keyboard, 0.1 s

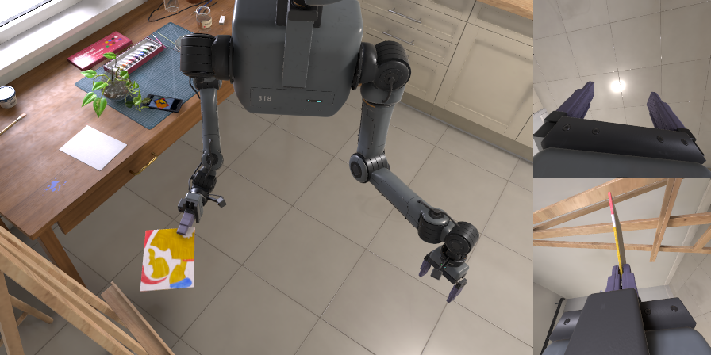R -219 1254 785, -25 0 -97, 0 100 0, 7. L 542 1252 620, -3 99 -15, -57 11 81, 94. Base. Camera 1344, 3 78 63, 100 -3 0

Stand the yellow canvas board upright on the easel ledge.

R> x7 B 7 -4 1.6
